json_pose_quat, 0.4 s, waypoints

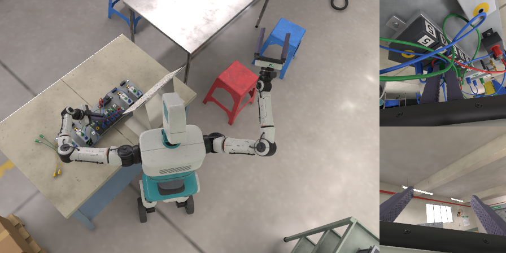R 377 -538 861, 74 -26 63, -13 -96 -24, 128. L 449 367 87, 15 -69 -71, 99 13 9, 12. Base. Camera -562 187 1995, 41 -18 -90, -19 -98 10
{"right": {"position": [0.377, -0.538, 0.861], "rotation": [0.011, 0.410, -0.137, 0.902], "gripper": 0.128}, "left": {"position": [0.449, 0.367, 0.087], "rotation": [0.311, 0.623, 0.683, -0.221], "gripper": 0.012}, "base": [0.000, 0.000, 0.000]}

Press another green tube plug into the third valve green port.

{"right": {"position": [0.376, -0.539, 0.859]}, "left": {"position": [0.451, 0.373, 0.061], "rotation": [0.270, 0.616, 0.702, -0.234], "gripper": 0.000}}
